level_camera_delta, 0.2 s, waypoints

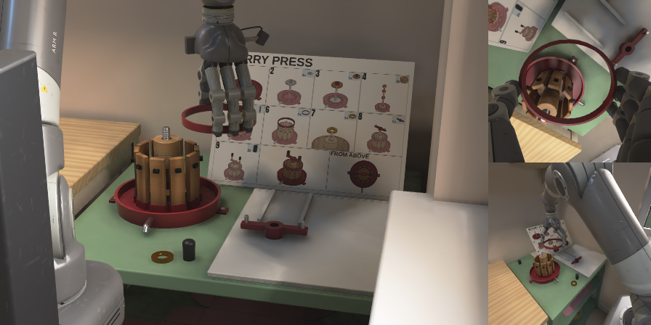R -44 474 1509, 1 100 1, 37 0 -93, 142, tips 0 -85 176, 30 73 178, 0 79 179, -30 72 178. Base. Camera 683, 0 36 93, 100 -1 0

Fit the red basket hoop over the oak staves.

R450493506499500501485t500511503i500492501m500496501r500492501 B500500500
